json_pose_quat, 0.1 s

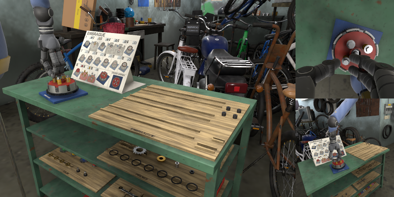R 736 186 113, 1 0 -100, -32 -95 0, 18, tips 0 -21 177, 15 19 178, -15 20 178. Base. Camera -170 -511 403, 90 24 -37, 25 -97 0
{"arm": {"position": [0.736, 0.186, 0.113], "rotation": [0.000, 0.987, -0.161, 0.003], "gripper": 0.018, "thumb": [0.000, -0.021, 0.177], "index": [0.015, 0.019, 0.178], "middle": [-0.015, 0.020, 0.178]}, "base": [0.000, 0.000, 0.000]}

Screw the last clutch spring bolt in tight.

{"arm": {"position": [0.735, 0.186, 0.110], "rotation": [-0.001, 0.997, 0.082, 0.003]}}
